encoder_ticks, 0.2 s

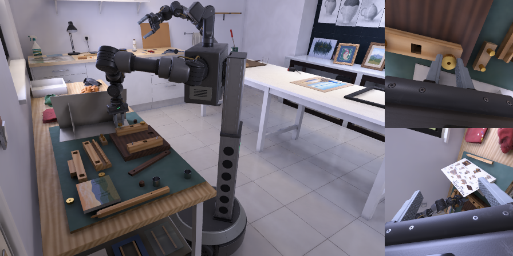R joints 148 61 -113 108 -44 24 -1, 550 -283 591, 60 62 -50, -1 -63 -78, 110. L joints 102 20 -125 100 -57 6 123, 522 185 111, 0 0 -100, 71 71 -1, 26. Torso joints 794. Base. Camera -204 1394 736, 21 -88 -43, -97 -24 1
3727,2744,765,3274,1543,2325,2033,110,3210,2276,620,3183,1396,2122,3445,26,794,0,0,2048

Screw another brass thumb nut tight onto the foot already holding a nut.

3727,2745,765,3274,1544,2325,2033,110,3203,2275,619,3177,1399,2117,3441,0,794,0,0,2048
